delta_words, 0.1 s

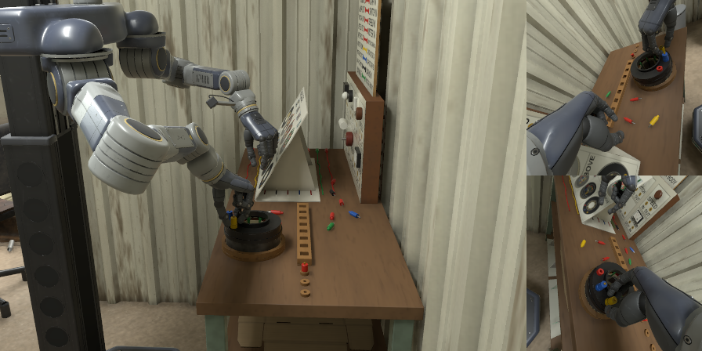R -75 495 1111, 4 100 -2, 73 -2 69, 15, tips 15 31 124, 23 60 124, 5 61 124, -10 42 57, -22 41 51. L -18 445 1370, 0 100 0, -66 0 75, 10, tips 15 -29 125, 15 -65 126, 6 -43 74, -10 -40 66, -21 -39 60. Base. Camera 583, 0 33 94, 100 1 0

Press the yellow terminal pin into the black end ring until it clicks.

R right 0 open 7t500498500i500504501m501507502r500498505l501499503 L right 0 open 1t500499500i501500500m500500500r500500499l500500500 B500500500
